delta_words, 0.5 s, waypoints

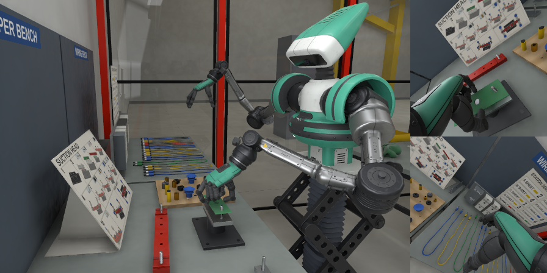R -18 158 1518, -1 100 0, -98 0 -22, 96, tips 15 -12 123, 21 106 124, 4 106 125, -13 107 122, -28 104 102. L 36 387 862, -1 100 2, 97 1 23, 27, tips 16 -19 107, 16 -76 108, 6 -45 64, -10 -43 57, -22 -42 51. Base. Camera 463, 0 20 98, 100 -1 0

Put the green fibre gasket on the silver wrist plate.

R away 1 tipaway 0t500500500 L down 13 tipnear 1 close 15t500492498i501508498m500500500r500500500l500500501 B500500500
